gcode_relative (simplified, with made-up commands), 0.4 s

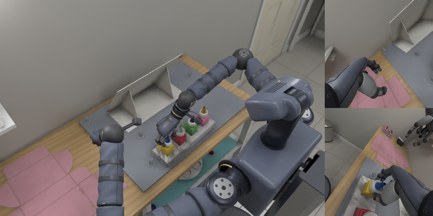R 421 104 987, 0 -1 -100, 13 99 0, 33, tips 14 22 124, 24 70 125, 6 70 125, -10 41 58, -22 41 53. L 493 349 1113, 1 0 -100, -100 10 -1, 48, tips 15 -15 125, 24 -78 126, 6 -78 125, -10 -41 66, -21 -39 59. Base. Camera -85 600 1985, 50 -45 -74, -67 -74 1

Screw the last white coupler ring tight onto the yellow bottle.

T1 G91 G1 X-0.6 Y-0.2 Z-0.1 A0.1 B0.0 C-29.8 S18.6
T1 M100 (ring) 0.1 0.9 -1.1
T1 M100 (little) -0.3 1.0 -1.8
T2 G91 G1 X0.0 Y0.0 Z0.0 A0.0 B0.0 C0.0 S47.5
